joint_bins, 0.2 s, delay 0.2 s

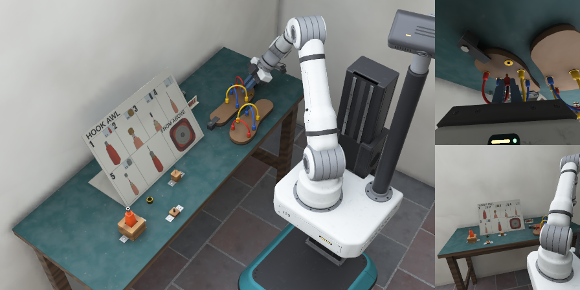R joints 128 38 102 49 54 -136, -163 -511 58, 49 -36 -79, 47 88 -10, 11. Torso joints 430. Base. Camera 1098 518 1486, -50 -47 -73, -67 74 -2

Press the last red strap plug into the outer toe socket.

130 131 122 123 136 131 0 128 128 128 128
